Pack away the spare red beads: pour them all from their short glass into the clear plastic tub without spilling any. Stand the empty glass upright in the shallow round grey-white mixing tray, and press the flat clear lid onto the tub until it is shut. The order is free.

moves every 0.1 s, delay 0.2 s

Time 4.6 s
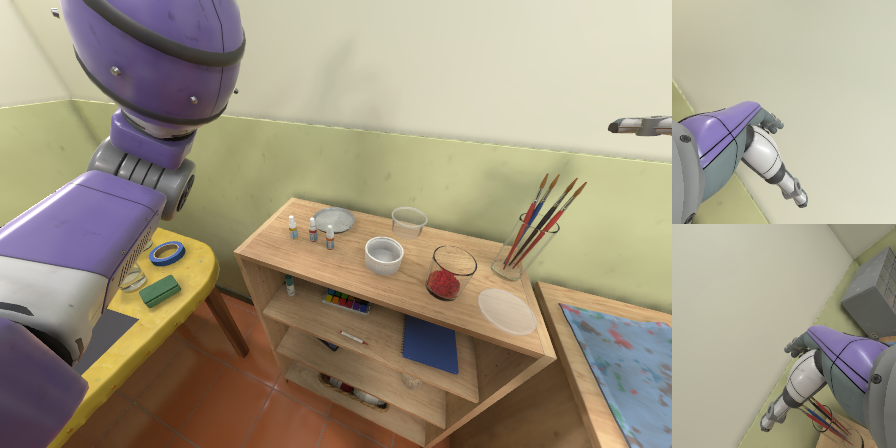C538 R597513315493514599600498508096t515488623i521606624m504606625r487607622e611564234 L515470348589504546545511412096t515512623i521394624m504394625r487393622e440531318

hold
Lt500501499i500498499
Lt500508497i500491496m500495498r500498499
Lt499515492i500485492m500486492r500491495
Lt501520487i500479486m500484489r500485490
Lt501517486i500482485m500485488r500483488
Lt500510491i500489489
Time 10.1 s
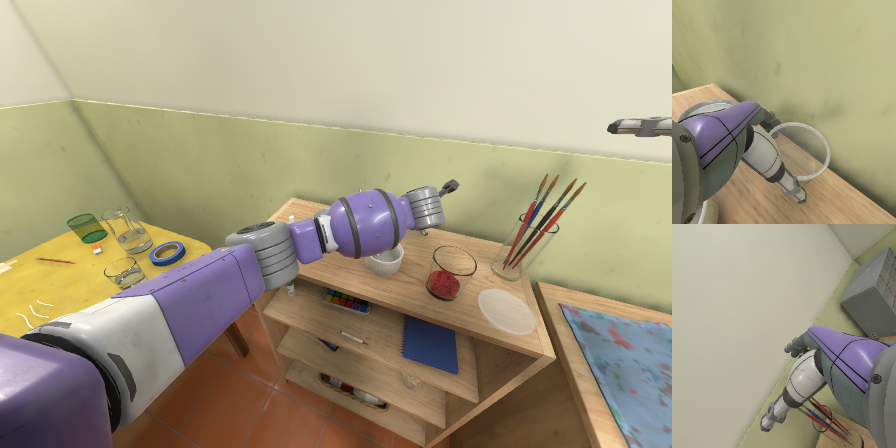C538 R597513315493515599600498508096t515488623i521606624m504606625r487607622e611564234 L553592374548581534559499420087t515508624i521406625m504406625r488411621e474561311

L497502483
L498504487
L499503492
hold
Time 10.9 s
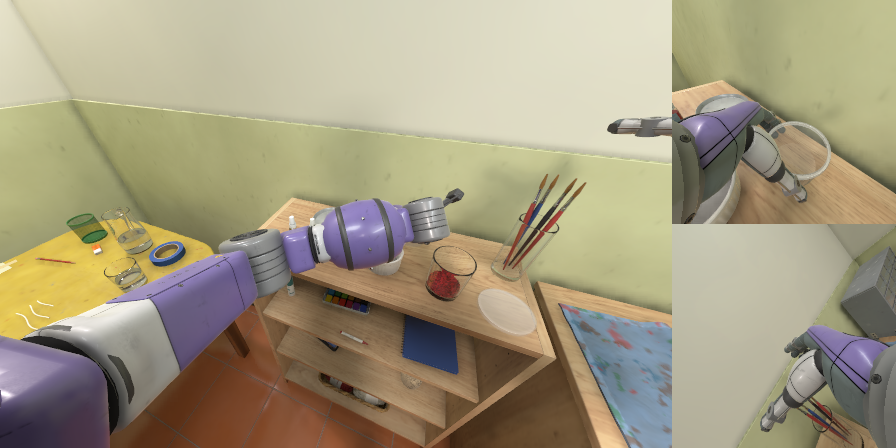C538 R597513315493514599600498508096t515488623i521606624m504606625r487607622e612564234 L552592366547581534560499420087t516508624i521405625m504406625r488411621e472564311

L500500500t499498500i500503500
L500499500t500501500i499500500
L500498500i500499500m500499500r500499500
L499497500t500502500i500498500m500498500r500498500
L496492497t500501500i500498500m500497500r500497500
L491485493t500502499i500497500m500496500r500496500
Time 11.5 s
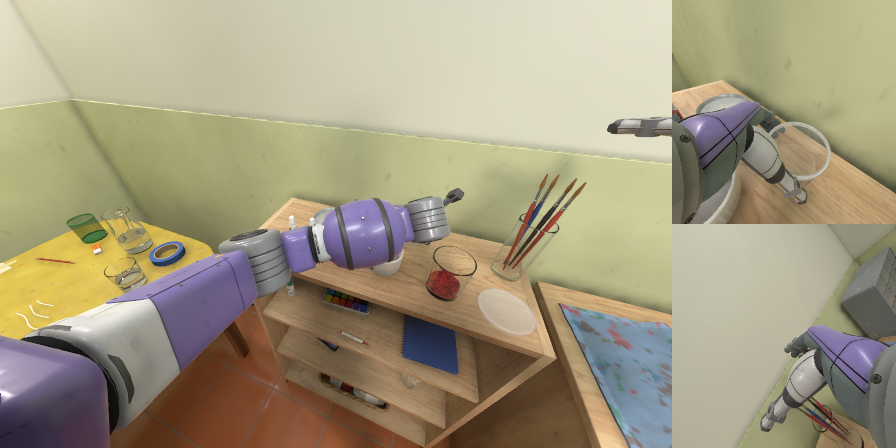C538 R597513315493514599600498508096t515488623i521606624m504606625r487607622e611564234 L551592366547581534560499420090t516510624i521404625m504406625r488411621e471564311

L484477489501502500500t500508496i500488499m500488500r500487500e480493507
L475470484501508499500t500513493i500484495m500484496r500481497
L473471478501515497500t501516491i500484492m500482493r500478494
L478476472501521495500t498511493i500490493m500487493r500486494
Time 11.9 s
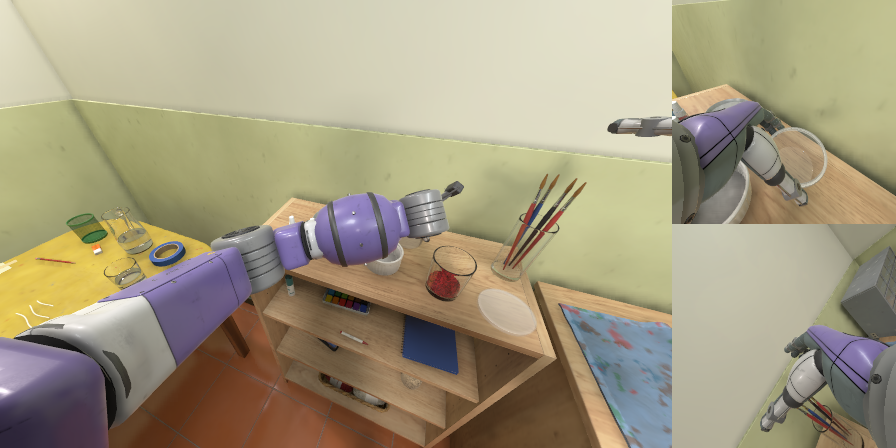C538 R597513315493514599600498508096t515488623i521606624m504606625r487607622e611564234 L546584362549581534558500418096t516515622i521394624m504396625r487401622e462561313

L488483465501525494500t497504497i500494495r500490495e453499497
L500488460501526494500t499499500e463499496
L507491458501526495500t501497501e472500495
L509491457501526495500e477500494
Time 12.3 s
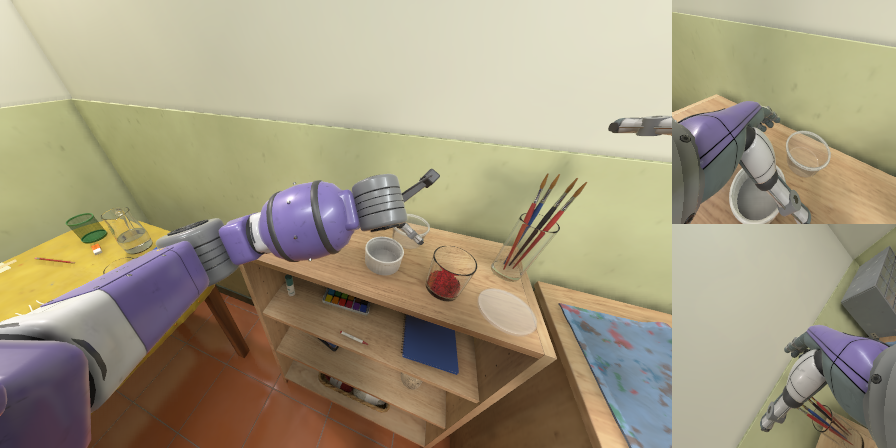C538 R597513315493514599600497508096t515488623i521606624m504606625r487607622e612564234 L539574349562576519530499405096t514528614i521382616m504381618r487381615e444561312

L508492463501522495500e482500495
L507495472501517495500e487500496
L505497482501512497500
L502498492
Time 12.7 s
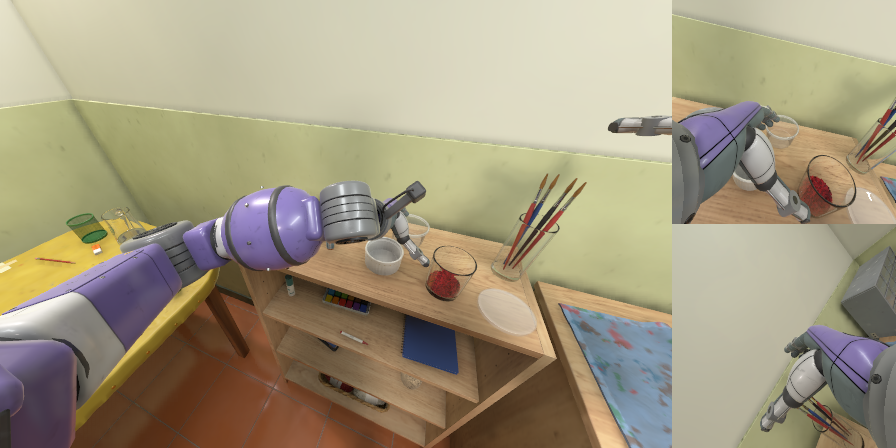C538 R597513315493514599600498508096t515488623i521606624m504606625r487607622e612564234 L543571332570571498497500400096t515525615i521381616m504381617r487380614e436561310

hold
hold
hold
L508508499499500500500t500497503i500506504m500506504r500507504
L517516498t500490507i500512507m500511507r500512507
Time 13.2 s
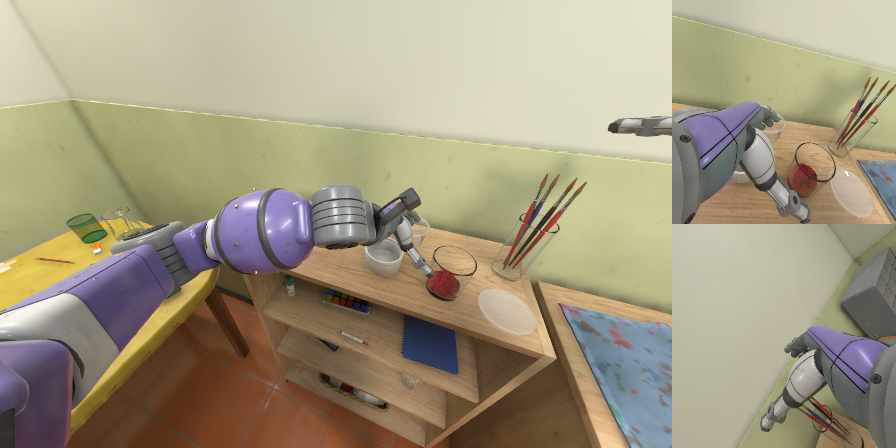C538 R597513315493514599600498508096t515488623i521606624m504606625r487607622e611564234 L544570328571570493489501401096t515525615i521381616m504380617r487380614e435561310

L525523497499501499500t500489507i500513507m500512507r500513507
L528526496i500512505m500513504r500512504
L525524496t500492503i500511503m500512502r500511502
L520519497t500489502m500511500r500511500
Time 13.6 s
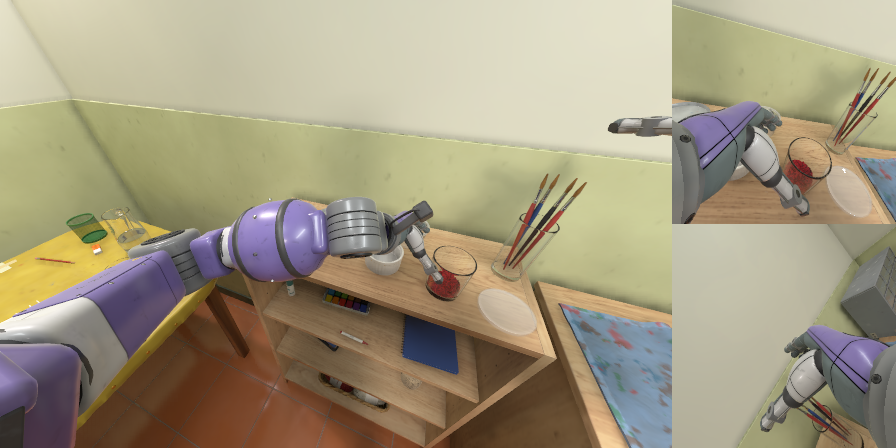C538 R597513315493515599600498508096t515488623i521606624m504606625r487607622e611564234 L552577328571569491488499401096t515516622i521393623m504392624r488392621e443567309

L516516498t500488502i500509501m500512500r500512500
L512512499i500512500m500512500r500512500e511504499
L507507499t500492500i500511500m500512500r500512500
Lt500489500i500510500m500505500r500505500
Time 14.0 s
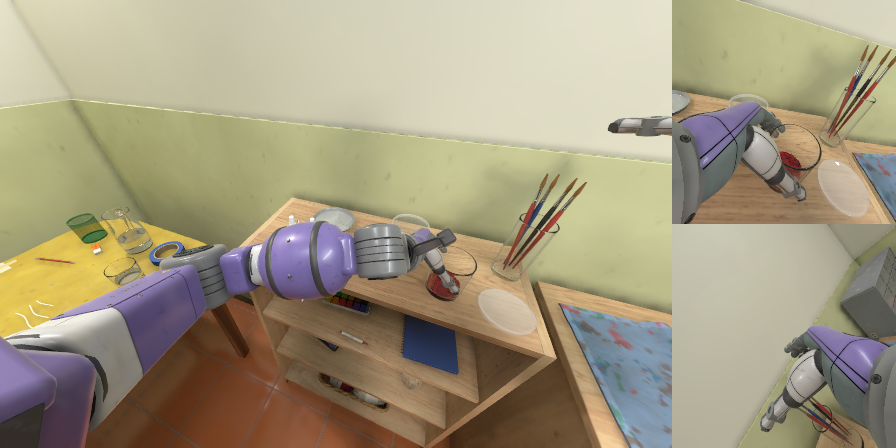C538 R597513315493514599600498508096t515488623i521606624m504606625r487607622e611564234 L560585326571569491488499401082t515503625i521406626m504407625r488408621e450571308

Lt500490500i500496500m500498500r500504500
Lt500485501i500508500m500505500
Lt502469498i499519498m500511498
Lt503455493i499530496m500518497r500507499
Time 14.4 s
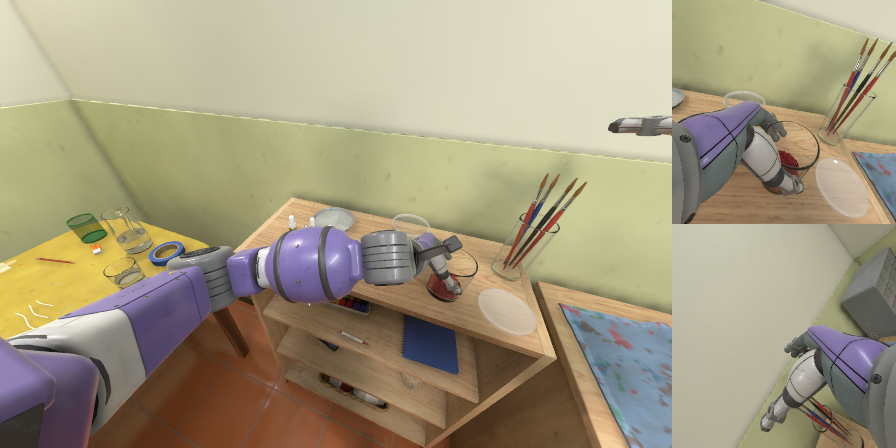C538 R597513315493514599600498508096t515488623i521606624m504606625r487607622e611564234 L561586326572569491488500401072t515497624i521410626m504411625r488416622e450571308

L500500501i499527496m500516497
Lt503453491i499528496m501517498r500507499
hold
Lr501506500
L500498501
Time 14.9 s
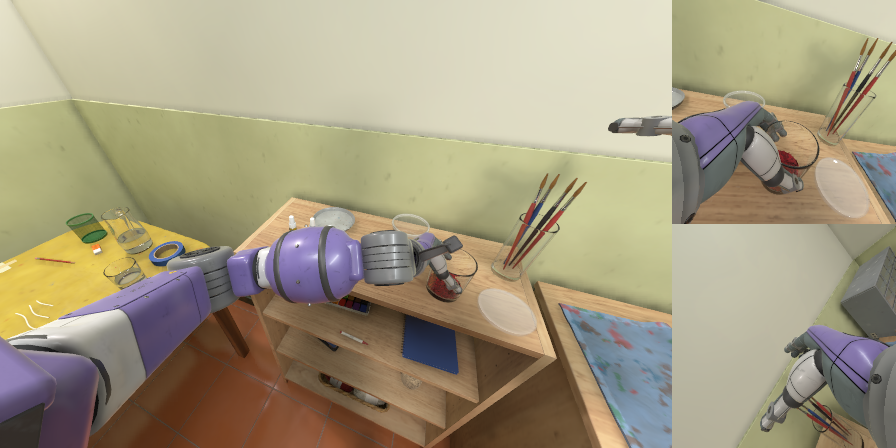C538 R597513315493514599600498508096t515488623i521606624m504606625r487607622e611564234 L561586326572569491488500401068t516497625i521414625m504414625r487418621e450571308

L499490501
L497479504501499501500
L491471513504500506500
L485470523507500511500
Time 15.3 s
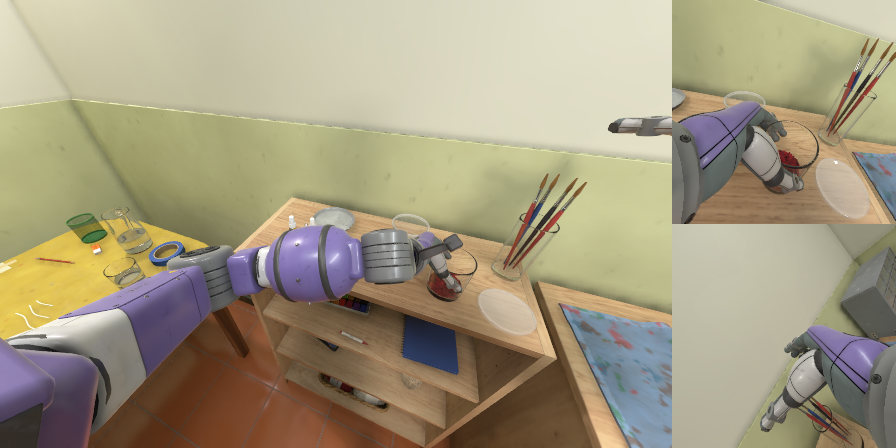C538 R597513315493515599600498508096t515488623i521606624m504606625r487607622e611564234 L561584326571569491489499401068t516496625i521414625m504414625r487418622e451569309

L480472531509500514500
L479476532509500515500e495467512
L478477534510500516500t501453491m500517497r501506499e495467511
L479478533509500515500e496471509
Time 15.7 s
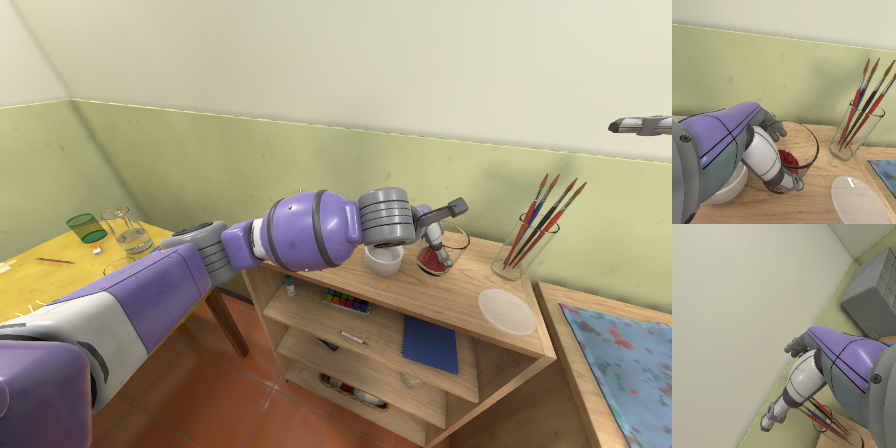C538 R597513315493514599600498508096t515488623i521606624m504606625r487607622e611564234 L554573337559581499488508401068t516496625i521414625m504414625r487418622e449556315

L479479533509500515500e497474507
L479480534510500516500e499475505
L484491534511500518500e504480504
L488502536512500519500e509486503
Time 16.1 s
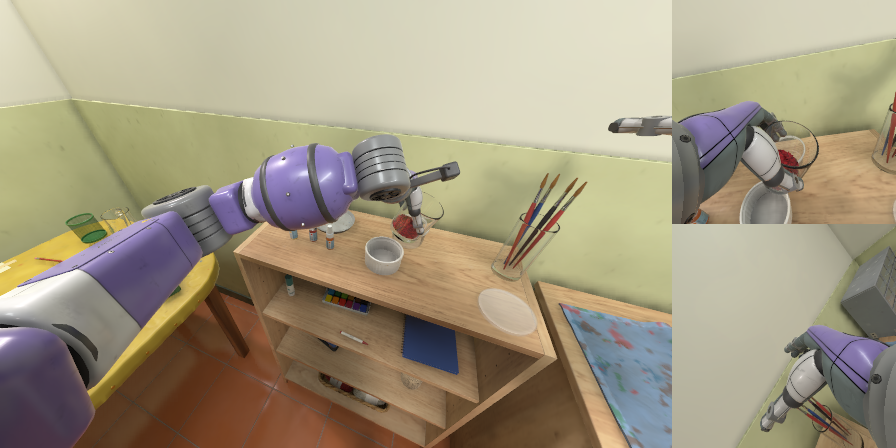C538 R597513315493514599600497508096t515488623i521606624m504606625r487607622e611564234 L544564352540591511485518403068t516496625i521414625m503414625r487418622e448545317

L494515535512500519500e514494502
L498522534512500519500e518499501
L500524528511500517500t500453491m501517497e518502501
L500517520508500512500e514502500
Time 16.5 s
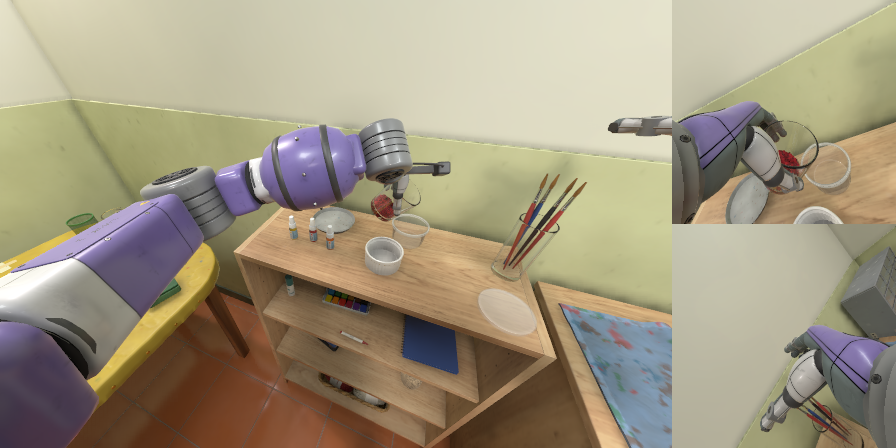C538 R597513315493514599600498508096t515488623i521606624m504606625r487607622e611564234 L539567368513595527478529407068t516496625i521414625m503414625r487419621e454542319

L500509510505500506500e507501500
L500502503502500502500
hold
hold
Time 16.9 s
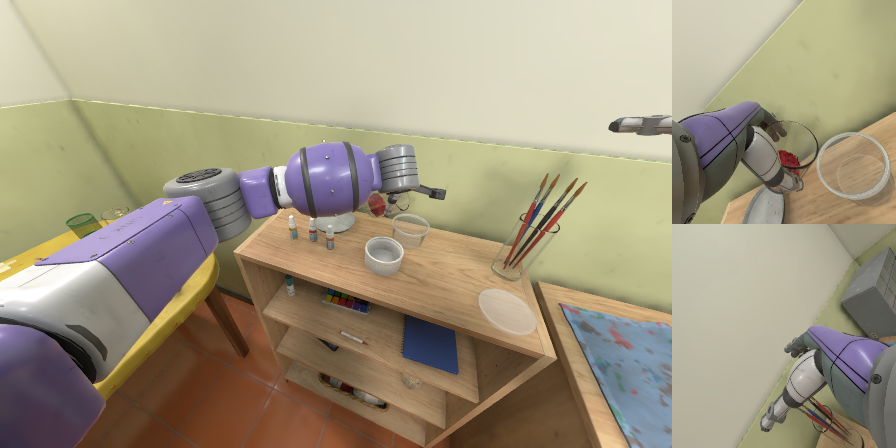C538 R597513315493514599600498508096t515488623i521606624m504606625r487607622e611564234 L538573375499593536474534410068t516496625i521414625m504414625r488419621e458542319

hold
hold
hold
hold
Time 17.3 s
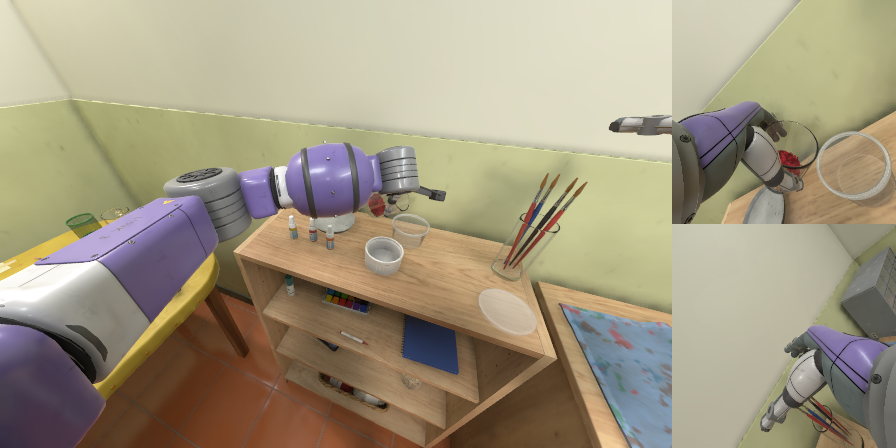C538 R597513315493514599600498508096t515488623i521606624m504606625r487607622e611564234 L538573375499593536474534410068t516496625i521414625m504414625r488419621e458542319

hold
hold
Lt499453491
hold
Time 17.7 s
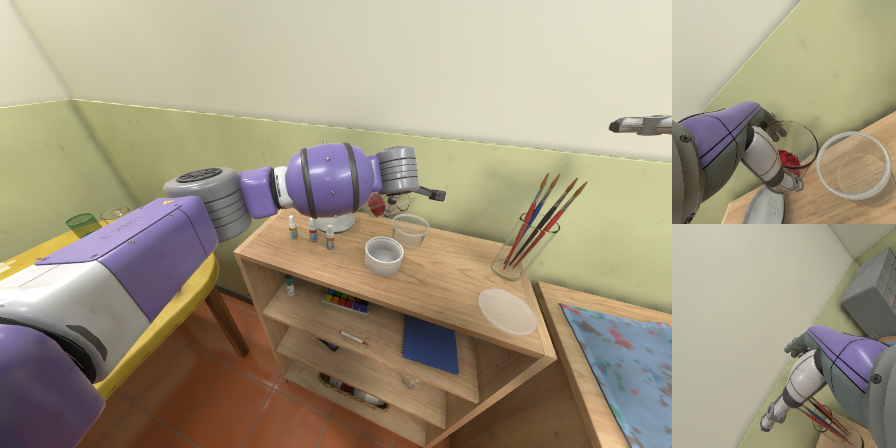C538 R597513315493514599600498508096t515488623i521606624m504606625r487607622e611564234 L538573375499593536474534410068t516496625i521414625m504414625r488419621e457542319

hold
hold
hold
hold
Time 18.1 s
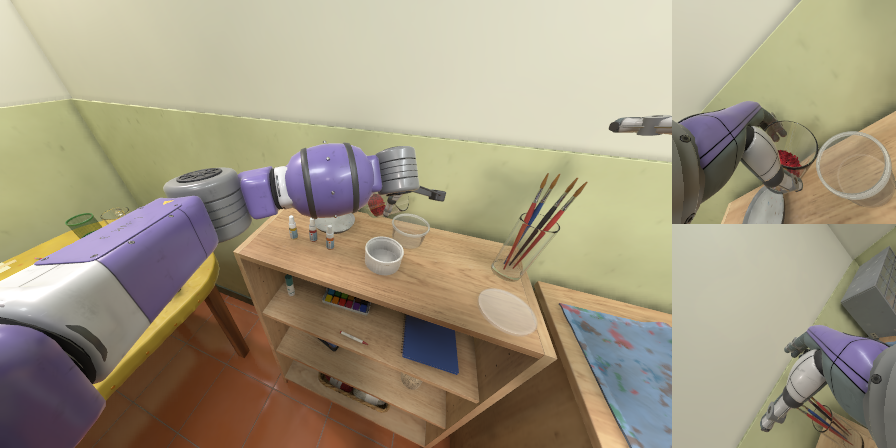C538 R597513315493514599600498508096t515488623i521606624m504606625r487607622e611564234 L538573375499593536474534410068t515496625i521414625m504414626r488418621e457542319

hold
hold
hold
hold
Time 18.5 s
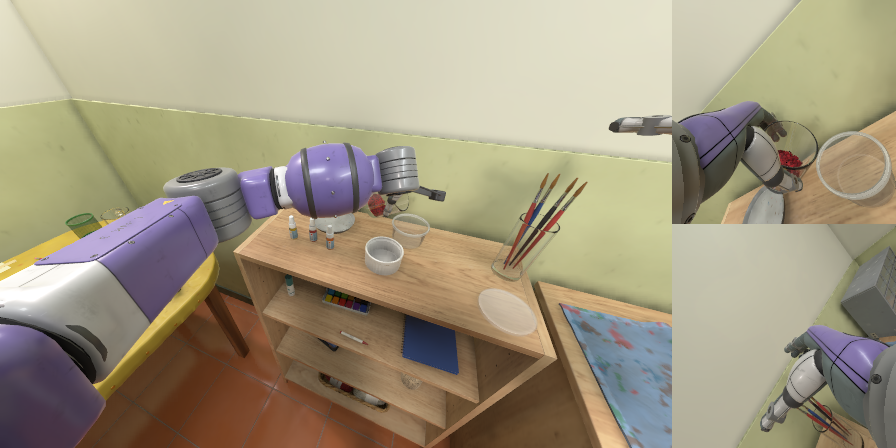C538 R597513315493514599600498508096t515488623i521606624m504606625r487607622e611564234 L538573375499593536474534410068t515496625i521414625m504414626r488418621e457542319

hold
hold
hold
hold
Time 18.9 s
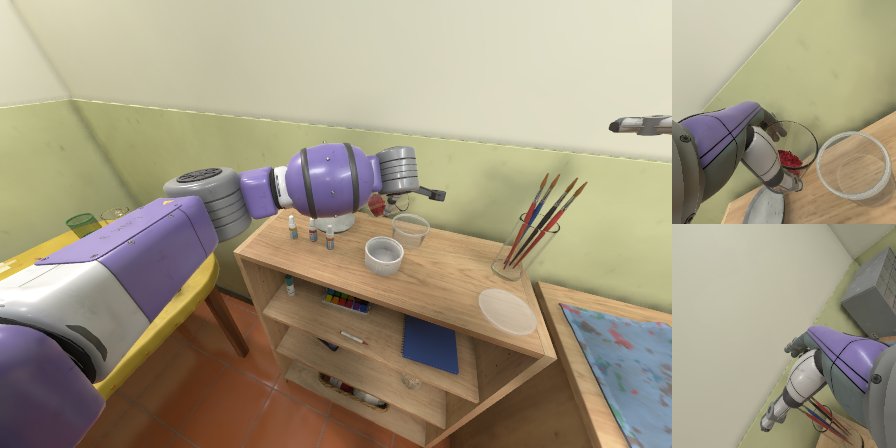C538 R597513315493514599600498508096t515488623i521606624m504606625r487607622e611564234 L538573375499593536474534410068t515496625i521414625m504414626r488418621e457542319

hold
hold
hold
hold
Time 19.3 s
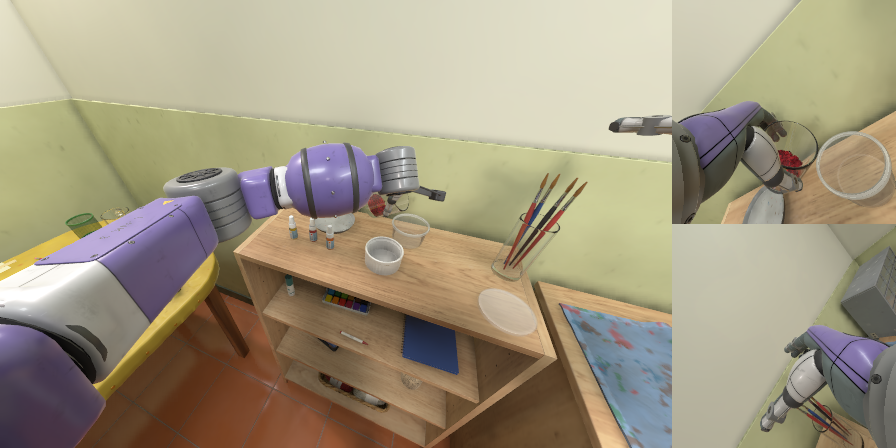C538 R597513315493514599600498508096t515488623i521606624m504606625r487607622e611564234 L538573375499593536474534410068t515496625i521414625m504414626r488418621e457542319

hold
hold
hold
hold
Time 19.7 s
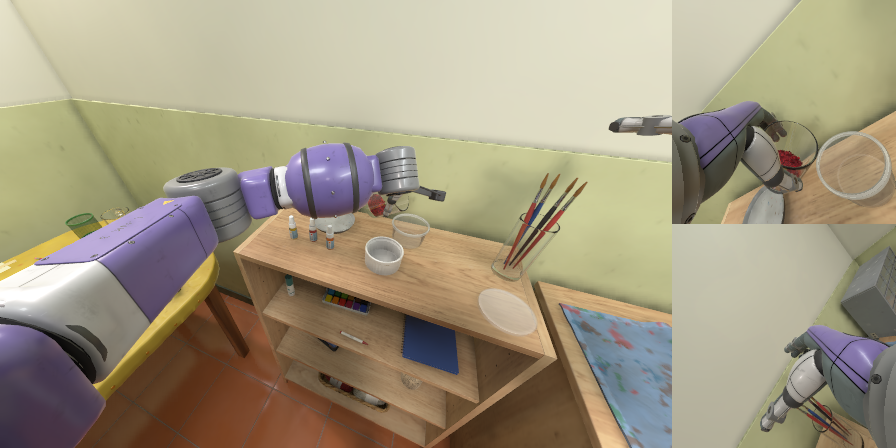C538 R597513315493514599600498508096t515488623i521606624m504606625r487607622e611564234 L538573375499593536474534410068t515496625i521414625m504414626r488418621e457542319

hold
hold
Lt501453491
hold
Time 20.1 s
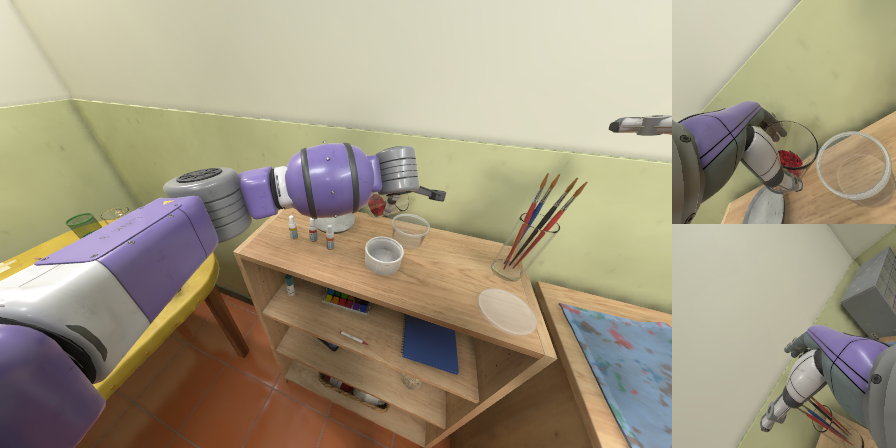C538 R597513315493514599600498508096t515488623i521606624m504606625r487607622e611564234 L538573375499593536474534410068t515496625i521414625m504414626r488418621e457542319

hold
hold
hold
hold
